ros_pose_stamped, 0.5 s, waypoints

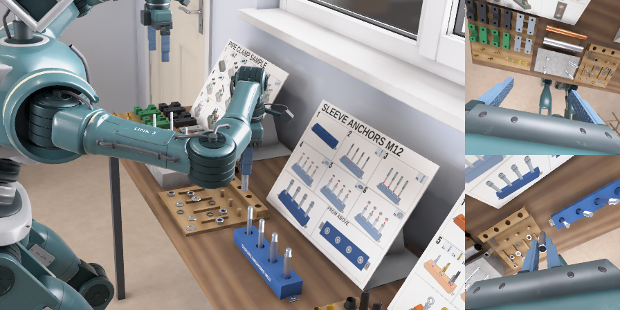R 468 -196 929, -1 0 -100, -27 -96 0, 14. L 402 253 1089, 0 0 -100, 0 -100 0, 110. Base. Camera -84 -1330 1547, 38 82 -42, 92 -40 4
right_pose: {position: {x: 0.4684, y: -0.1965, z: 0.9289}, orientation: {x: 0.991, y: -0.134, z: -0.005, w: 0.001}}
right_gripper: {position: 0.0145}
left_pose: {position: {x: 0.4016, y: 0.2529, z: 1.0886}, orientation: {x: 1.000, y: 0.001, z: 0.000, w: 0.001}}
left_gripper: {position: 0.1100}
base: {forward: 0.0000, left: 0.0000, turn_left: 0.000}

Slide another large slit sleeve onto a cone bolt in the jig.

right_pose: {position: {x: 0.4584, y: -0.3223, z: 0.9321}, orientation: {x: 0.991, y: -0.134, z: -0.005, w: 0.001}}
right_gripper: {position: 0.0000}
left_pose: {position: {x: 0.4017, y: 0.2531, z: 1.0884}, orientation: {x: 1.000, y: 0.001, z: 0.000, w: 0.000}}
base: {forward: -0.0001, left: -0.0002, turn_left: 0.000}
